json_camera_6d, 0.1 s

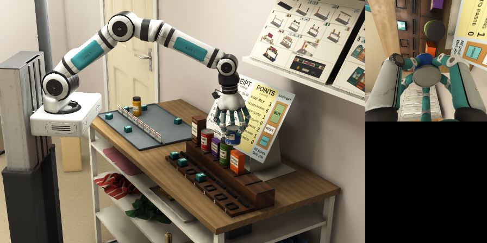R 190 31 2019, 11 94 33, 92 3 -38, 52, tips 0 -34 146, 33 -10 146, 20 28 146, -20 27 146, -31 -10 146. Base. Camera 1003, 0 -93 -36
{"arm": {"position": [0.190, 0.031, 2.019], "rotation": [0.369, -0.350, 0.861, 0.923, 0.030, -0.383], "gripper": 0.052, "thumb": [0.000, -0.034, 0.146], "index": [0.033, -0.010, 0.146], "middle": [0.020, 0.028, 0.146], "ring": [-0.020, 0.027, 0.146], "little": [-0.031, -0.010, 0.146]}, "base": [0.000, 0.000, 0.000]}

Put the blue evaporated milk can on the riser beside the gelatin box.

{"arm": {"position": [0.224, 0.060, 1.992], "rotation": [0.475, -0.339, 0.812, 0.871, 0.052, -0.488], "gripper": 0.037, "thumb": [0.000, -0.014, 0.138], "index": [0.007, -0.001, 0.134], "middle": [0.005, 0.006, 0.133], "ring": [-0.003, 0.004, 0.133], "little": [-0.006, -0.002, 0.133]}, "base": [0.000, 0.000, 0.000]}
